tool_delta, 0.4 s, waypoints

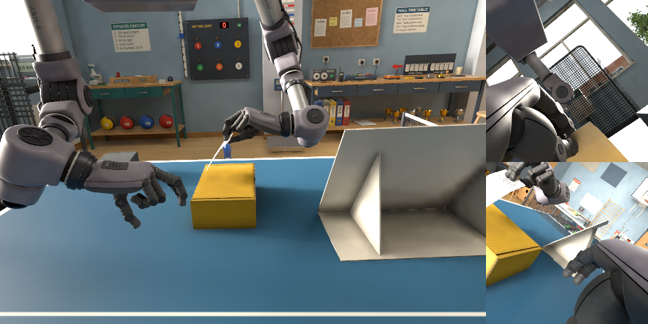R -173 269 484, 35 93 14, 89 -37 25, 80, tips 15 -1 124, 25 94 126, 5 94 125, -11 40 66, -27 38 59. L -44 209 752, -79 62 3, 62 79 -2, 0, tips 15 -42 123, 21 -53 125, 5 -54 124, -12 -43 56, -28 -40 51. Base. Camera 401, -1 35 94, 100 4 0

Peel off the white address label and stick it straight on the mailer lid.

R500500500500500500501t500500500i500501500m500500500r500500500l500500500 L499508507499499498500t501491497i499508497m500504498r500500500l500500501 B500500500
